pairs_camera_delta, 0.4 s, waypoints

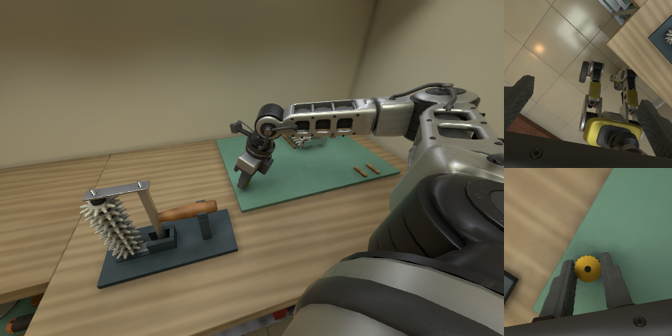R -21 37 576, -29 66 69, 48 -52 70, 26. L -396 -8 -39, 0 80 60, 70 -43 58, 110. Base. Head -46 37. Camera 1270, 0 -80 -60

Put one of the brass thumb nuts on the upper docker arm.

R: position x=-68 y=-43 z=-114 rotation rx=-0.1 ry=-1.0 rz=-0.5 grip=-8 | L: position x=+0 y=+0 z=+0 | base forward=+0 left=+0 turn_left=+0.0
